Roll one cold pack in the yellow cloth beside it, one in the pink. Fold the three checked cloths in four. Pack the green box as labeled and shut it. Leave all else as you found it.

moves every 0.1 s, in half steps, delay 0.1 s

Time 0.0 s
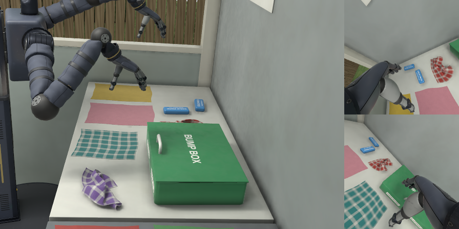C523 R464635633500600500594500534096t515488623i521606624m504606625r487607622l472604602e398643590 L481606731500600500406500466096t515512623i521394624m504394625r487393622l472396602e408575784

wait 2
Re510514510
Re517522517
R500500503t500503501i500497501m500497500r500497500l500498501e520522517
R506504514500496500500t500511501i500489501m500489500r500489500l500492504e516510510
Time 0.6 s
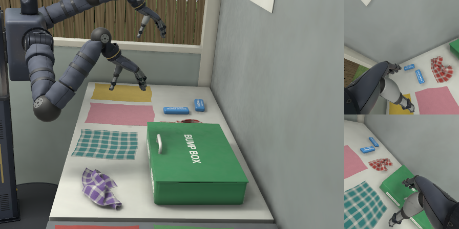C523 R464635633500600500594500534096t515488623i521606624m504606625r487607622l472604602e400645591 L481606731500600500406500466096t515512623i521394624m504394625r487393622l472396602e408575784

R511508528499490499500t500510503i500495502m500497501r500494500l500496502
R518514547499484499500t500503500m500499500r500499500l500501499
R526520565497478497500t500502500i500498500m500500499r500497500l501500500
R530526578497474497500t501519501i500489501m500493499l500497502
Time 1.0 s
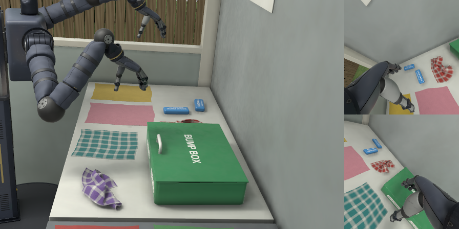C523 R466637639500600499591500540090t515496625i521600626m504601626r487600622l472600605e403645592 L481606731500600500406500466096t515512623i521394624m504394625r487393622l472396602e408575784

R533528583497472497500t501539499i499481501m500487500l500495503
R534528585499472496500t500494498i500509497m500497500l500503499
R533526581499474496500t499485498i500512497l500499501e537448500
R531526576499474496500i501511497m500504500e551494525
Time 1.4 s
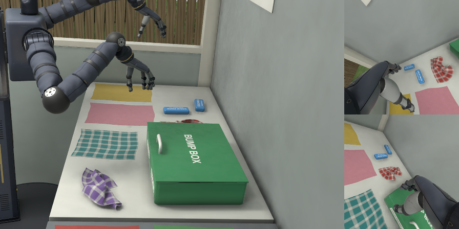C523 R473643656502600497582500558052t516521626i520585628m504591625r488596622l472598606e409635591 L481606731500600500406500466096t515512623i521394624m504394625r487393622l472396602e408575784

R534528576499474496500i500499499m500501500e561538549
R534530582500472497500
R535530583499472496500i500499500
R535530583499472496500 L499500501
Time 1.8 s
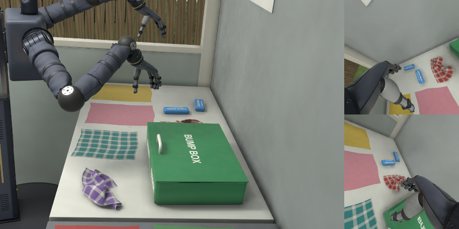C523 R480649672505600496569500572081t515499625i521595625m504595625r488596622l472596606e421638600 L481606731500600500406500466096t515512623i521394624m504394625r487393622l472396602e408575784

R535530583499472496500
R535530583497470494500
R535532583497470494500
R537532582499470496500
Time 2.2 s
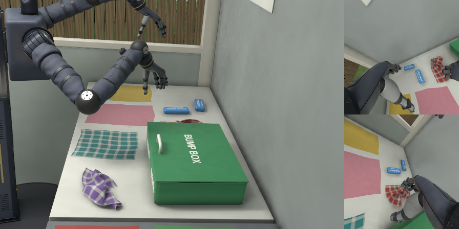C523 R488655690508600495552500585082t515499625i521595626m504595625r488596622l472596606e432646615 L481606731500600500406500466096t515512623i521394624m504394625r487393622l472396602e408575785

R537534582500470494500
R537534579500470494500
R537534579500470494500
R537534579500470494500
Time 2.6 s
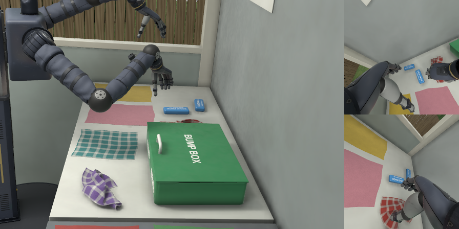C523 R496662707512599496532500595082t515499625i521595626m504595625r488596622l472596606e440649631 L481606731500600500406500466096t515512623i521394624m504394625r487393622l472396602e408575785

R537534579501470493500
R538534581501470493500
R540534579500470494500
R537534576500470494500
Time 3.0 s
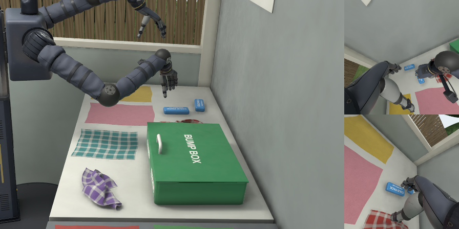C523 R504670724516599499509499600082t515499625i521595626m504595625r488596622l472596606e446649647 L481606731500600500406500466096t515512623i521394624m504394625r487393622l472396602e408575785

R535534569500472494500
R530528558500478494500
R521520544499484496500
R513512527500490497500
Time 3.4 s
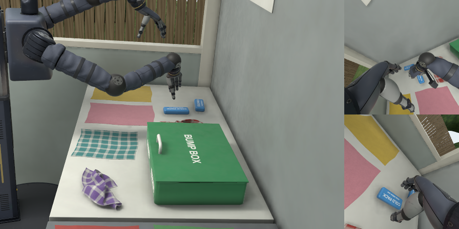C523 R512677740519598502489500599082t515499625i521595626m504595625r488596622l472596606e449644665 L481606731500600500406500466096t515512623i521394624m504394625r487393622l472396602e408575785

hold
hold
hold
R500500500
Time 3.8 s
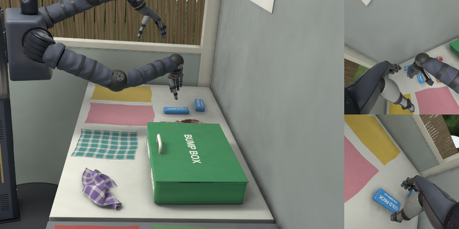C523 R514678743520598503484500599082t515499625i521595626m504595625r488596622l472596606e450642670 L481606731500600500406500466096t515512623i521394624m504394625r487393622l472396602e408575785

R503506503
R504514504
R507528507500498500500
R508540511
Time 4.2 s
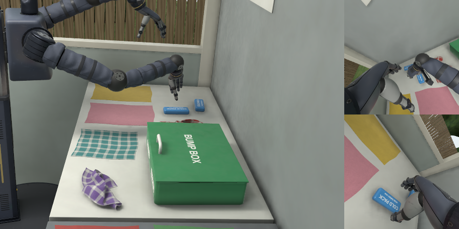C523 R514680743520598503485500599082t515499625i521595626m504595625r488596622l472596606e450642671 L481606731500600500406500466096t515512623i521394624m504394625r487393622l472396602e408575785

R511546511
R508548508
R506546506
R503544503
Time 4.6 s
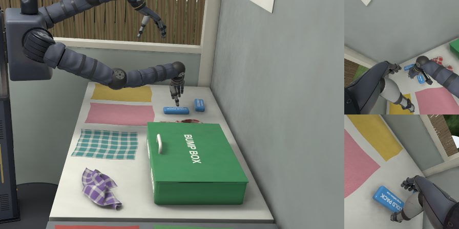C523 R516689745520598503484500599082t515499625i521595626m504595625r488596622l472596606e449642677 L481606731500600500406500466096t515512623i521394624m504394625r487393622l472396602e408575785

R503538500
R501534501
R501526501
R500518500
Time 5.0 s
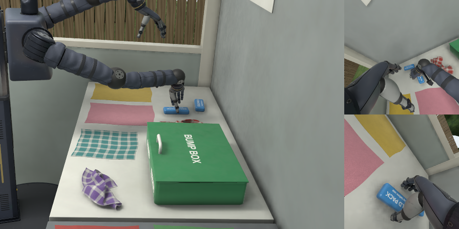C523 R517698746520598503484500599082t515499625i521595626m504595625r488596622l472596606e448643680 L481606731500600500406500466096t515512623i521394624m504394625r487393622l472396602e408575785

R500508500
hold
R500500500
hold
hold
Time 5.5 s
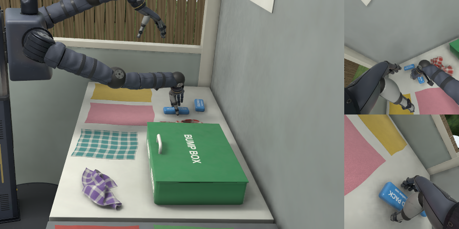C523 R517700746520598503484500599082t515499625i521595626m504595625r488596622l472596606e447643682 L481606731500600500406500466096t515512623i521394624m504394625r487393622l472396602e408575785

Rt500504500i500496500m500495500r500495500l500499501
hold
Ri500496500m500495500r500495500l501498501
Rt500503500i500496500m500495500r500495500l501495502
Rt500503500i500496500m500495500r500495500l500495502
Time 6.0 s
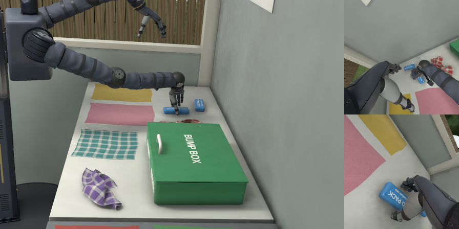C523 R517700746520598503484500599073t515502625i521591625m504590625r488591622l472594607e447643682 L481606731500600500406500466096t515512623i521394624m504394625r487393622l472396602e408575785

Rt500503500i500496500m500495500r500495500
Rt500503500i500496500m500495500r500495500l500495501
Rt500503500i500495500m500495500r500495500
Rt500503500i500495500m500495500r500495500l500497500
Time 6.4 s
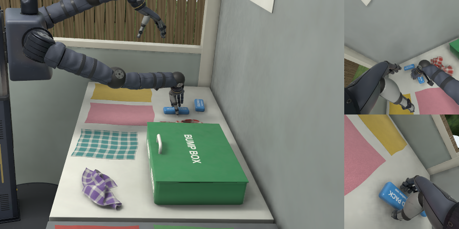C523 R517700746520598503484500599065t515505625i521586625m504584625r488585622l472588609e447643682 L481606731500600500406500466096t515512623i521394624m504394625r487393622l472396602e408575785

Rt500503500i500495500m500495500r500495500l500497499
Rt500504500i500495500m500495500r500495500l500497500
Ri500495500m500495500r500495500l500496500
Rt500504500i500495500m500495500r500495500l500495500
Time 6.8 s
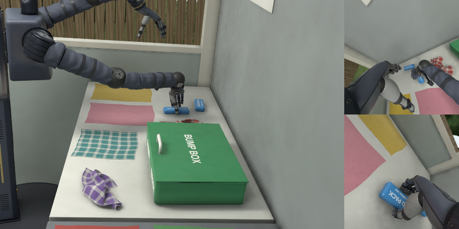C523 R517700746520598503484500599055t515509625i521580625m504578625r488579622l473583609e447643682 L481606731500600500406500466096t515512623i521394624m504394625r487393622l472396602e408575785

Rt500499500i500495500m500495500r500495500
Ri500495500m500495500r500495500l500496500
Ri500495500m500501500r500495500l500495500
Ri500495500m500501500r500495500
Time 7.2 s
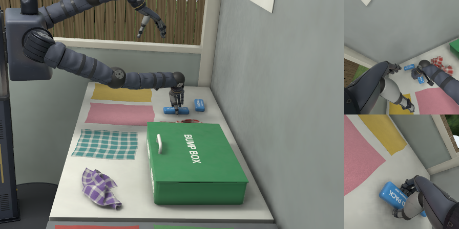C523 R517700746520598503484500599049t515509625i521574626m504573625r488573622l473578609e447643682 L481606731500600500406500466096t515512623i521394624m504394625r487393622l472396602e408575785

Ri500494500m500502500r500498500l500496500
Rt500504500i500498500m500498500l500494500
Rt501512499i500497499m500497499r500499499
Rt501519498i500494498m500495499r500498499
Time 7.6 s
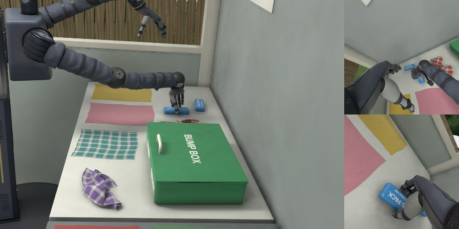C523 R517700746520598503484500599050t515507625i521570626m504574625r488570622l472572609e447643682 L481606731500600500406500466096t515512623i521394624m504394625r487393622l472396602e408575785

Rt501519498i500492498m500496499r500497499
Rt500520498i500488497m500494499l500498500
Rt500519498i500487497m500494499l500497500
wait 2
R500490500
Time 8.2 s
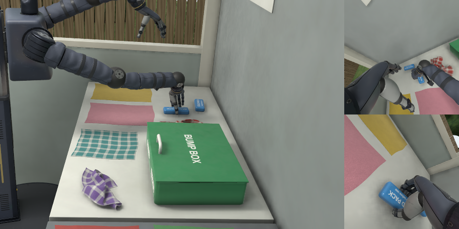C523 R517700746520598503484500599045t515511624i521570625m504571625r487570622l472566609e447643682 L481606731500600500406500466096t515512623i521394624m504394625r487393622l472396602e408575785

R499478499
R497464500500502500500
R492456500500504500500
R487452499500506500500
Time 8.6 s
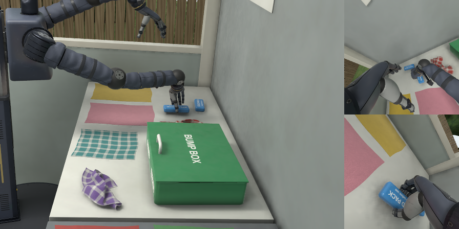C523 R517696746520598503484500599045t515510624i521570625m504570625r487570622l472566609e448643680 L481606731500600500406500466096t515512623i521394624m504394625r487393622l472396602e408575785

R486458497500508500500
R483468497500516500500
R477474497500524500500
R467480496500530500500e491528449
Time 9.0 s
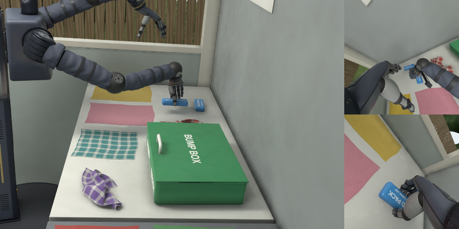C523 R513687745521598501494500600045t515510624i521570625m504570625r487570622l472566609e447648670 L481606731500600500406500466096t515512623i521394624m504394625r487393622l472396602e408575785

R460480492501532501500
R452482489501532501500
R446482489500532500500
R442486487500532500500
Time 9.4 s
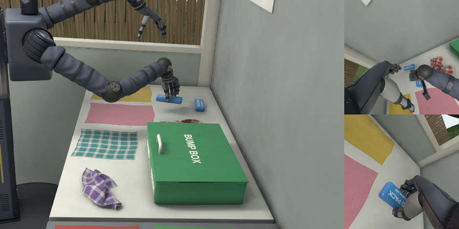C523 R506684744521598497514500599045t515510624i521570625m504570625r487570622l472566609e445652662 L481606731500600500406500466096t515512623i521394624m504394625r487393622l472396602e408575784

R439486487501532501500t499520498i499489498
R438486486501532501500
R438488486499532501500
R438492486499530501500
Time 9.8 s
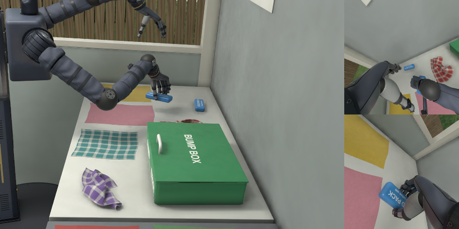C523 R493681740520598493537499593045t515510625i521570626m504570625r487570622l472566609e441658654 L481606731500600500406500466096t515512623i521394624m504394625r487393622l472396602e408575784

R439494487499530501500
R441496489499532501500
R445496490499532501500
R445500490499532501500
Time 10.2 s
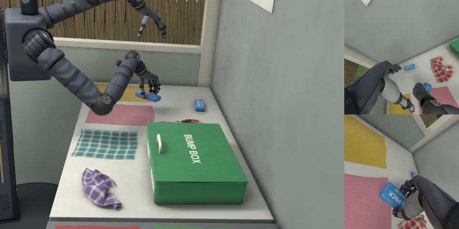C523 R480680737517598488558500582045t515510625i521570626m504570625r487570622l472566609e437663652 L481606731500600500406500466096t515512623i521394624m504394625r487393622l472396602e408575784

R446502492500532500500
R445506490500532500500
R443508489499530501500
R441510489499530501500
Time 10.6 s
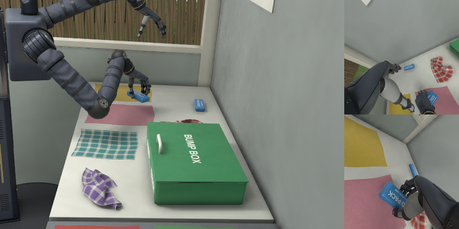C523 R469680735514598485575499566045t515510625i521570626m504570625r487570622l472566609e433668654 L481606731500600500406500466096t515512623i521394624m504394625r487393622l472396602e408575784

R442514490499532501500
R445516490497532500500
R449516492497530500500
R456516493499526501500
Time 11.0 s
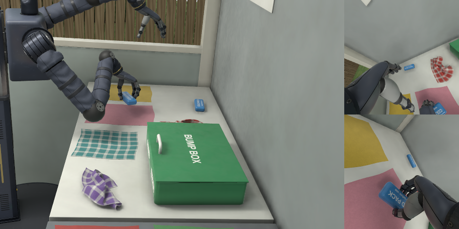C523 R456683732510598482589500546045t515510625i521570626m504570625r487570622l472566609e428673658 L481606731500600500406500466096t515512623i521394624m504394625r487393622l472396602e408575784

R466510506501520499500e438544540
R472512500501522499500e364580574
R473520490499528501500e356572574
R473526487496530501500e391542555
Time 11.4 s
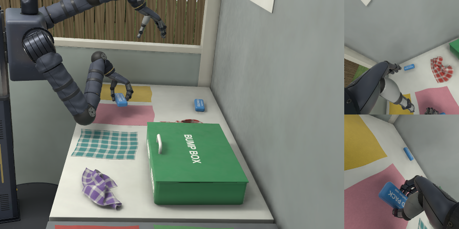C523 R449686732507598482595499530045t515510625i521570626m504570625r487570622l472566609e413683667 L482606731500600500406500466096t515512623i521394624m504394625r487393622l472396602e408575784

R483524494497524500500e434518533
R489524497497516500500e455510517
R493526499497510500500
R494528500499506499500t498520497i500488497
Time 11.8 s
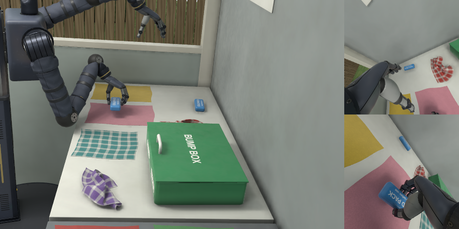C523 R444691730502598480599500512045t515510625i521570626m504570625r487570622l472566609e395689675 L481606731500600500406500466096t515512623i521394624m504394625r487393622l472396602e408575784

R494530500500504500500
R496528499
R499522499500502500500
R500514500
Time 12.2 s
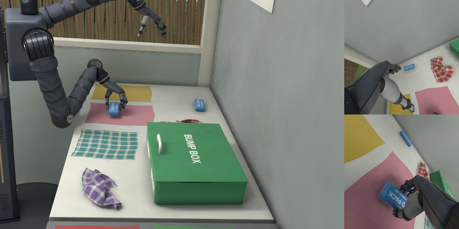C523 R443698730501598479600500509045t514510624i521570626m504570625r487570622l472566609e392691673 L481606731500600500406500466096t515512623i521394624m504394625r487393622l472396602e408575784

R499508501
Rt501520497m501494498r501497500
hold
hold
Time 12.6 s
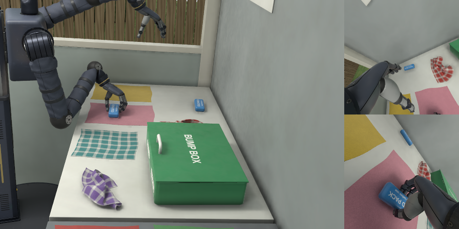C523 R443700730502598479600500508045t514510624i521570626m504570625r487571622l472566609e391691673 L481606731500600500406500466096t515512623i521394624m504394625r487393622l472396602e408575784

R500500500t500510500i500494499m500497500r500498499
Rt499500500i499500500m499500500r499500500
Rt499499500i500502500m499502500r499502500l500502500
Rt500498500i500503500m500503500r500503500l500503500
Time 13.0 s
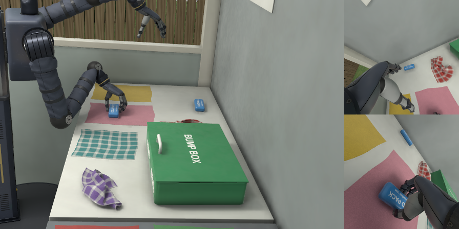C523 R443700730502598479600500508047t514509624i521570626m504571625r488571622l472566609e391691673 L481606731500600500406500466096t515512623i521394624m504394625r487393622l472396602e408575785

Rt500497500i500504500m500504500r500504500l500505500
Rt500494500i500511500m500511500r500512500l500512500
Rt501491500i500517500m500516500r500515500l499521500
Rt501496500r500514499l500518499
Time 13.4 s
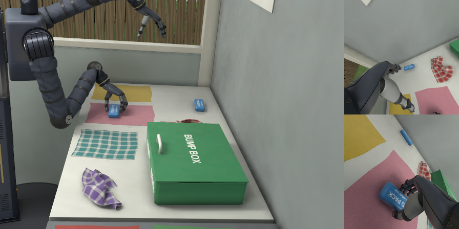C523 R443700730502598479600500508056t514506624i521576626m504576625r487576622l472572609e391691673 L481606731500600500406500466096t515512623i521394624m504394625r487393622l472396602e408575785

Rt501501500l501510499
Rl501504499
Rm500501500r500501500
hold
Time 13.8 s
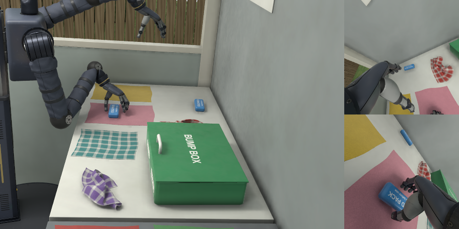C523 R443700730502598479600500508072t515503624i521590626m504589625r487590621l473590609e391691673 L481606731500600500406500466096t515512623i521394624m504394625r487393622l472396602e408575785

hold
R500490500
R500480500503498500500
R500468497
R500460497503496500500
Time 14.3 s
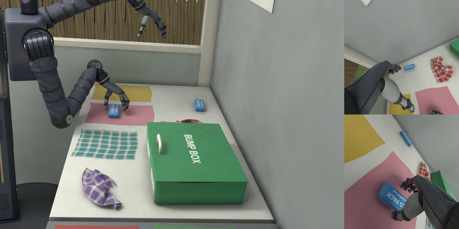C523 R443697730502598480600500509071t515504624i521590626m504590625r487590621l473590609e391691673 L481606731500600500406500466096t515512623i521394624m504394625r487393622l472396602e408575784

R501452496504494501500
R501450493507490501500
R501450484507484501500e508498503
R504448473508480503500e500500503
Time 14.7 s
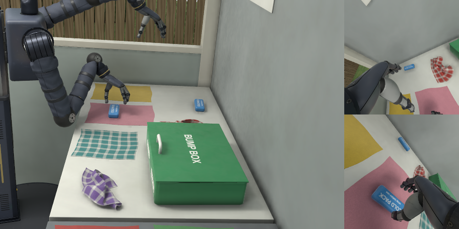C523 R444686728502599485599500517071t515504624i521590626m504590625r487590621l473590609e394690675 L481606731500600500406500466096t515512623i521394624m504394625r487393622l472396602e408575785

R506448460510476504500e490502504
R510450448510476504500e476502516
R513452439508478503500e465500535
R508470455506486500500e470498535
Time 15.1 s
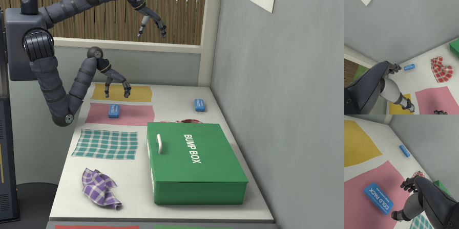C523 R445676720501600492595501532071t515504624i521590626m504590625r487590621l473590609e392690677 L481606731500600500406500466096t515512623i521394624m504394625r487393622l472396602e408575785

Re486500517
R500500497
R500500500499500501500
hold
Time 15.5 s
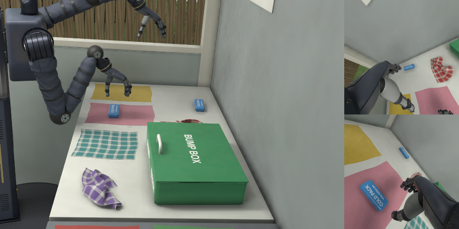C523 R446674716502600494593500536071t515504624i521590626m504590625r487590621l473590609e388690681 L481606731500600500406500466096t515512623i521394624m504394625r487393622l472396602e408575784

hold
B500500499
B500500493
B500500480
L500500497 B500500464
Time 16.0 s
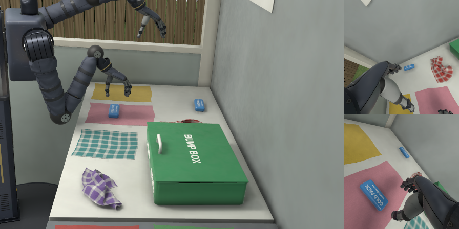C523 R446674715501600493594501535071t515504624i521590626m504590625r487590621l473590609e388690681 L481606730500600500406500466096t515512623i521394624m504394625r487393622l472396602e408575784

R501500496 B500500451
L501500493 B500500441
R500500497 B500500432
B500500427
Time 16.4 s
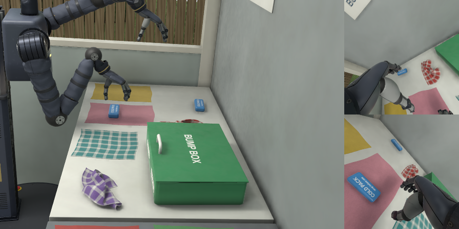C523 R446674700500600493597501523071t515504624i521590626m504590625r487590621l473590609e384690675 L483606711500600500402500479096t515512623i521394624m504394625r487393622l472396602e418575774

R499500499 B500500425
B500500426
B500500429
B500500437
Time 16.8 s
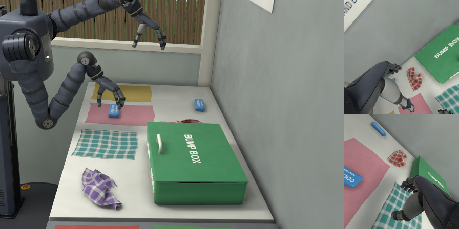C523 R442674677499600493600501501071t515504624i521590626m504590625r487590621l473590609e375690665 L480606679500600500400500501096t515512623i521394624m504394625r487393622l472396602e430575755

B500500447
R500500503 B500500459
B500500472
L501500504 B500500487
